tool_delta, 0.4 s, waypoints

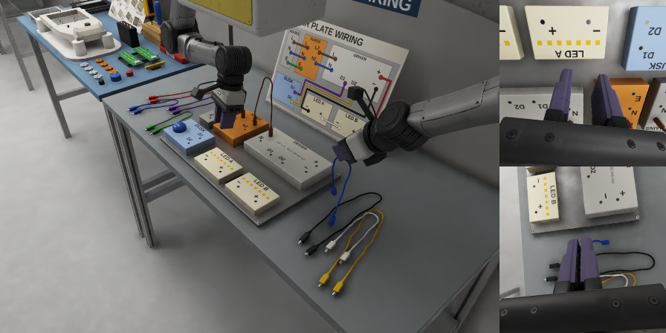R 197 510 699, -46 71 54, 76 0 65, 2. L -80 570 927, -19 98 -10, -47 0 88, 26. Base. Camera 714, -1 62 79, 100 1 0

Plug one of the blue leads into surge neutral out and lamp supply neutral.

R515488485499500501498 L500500500 B500500500
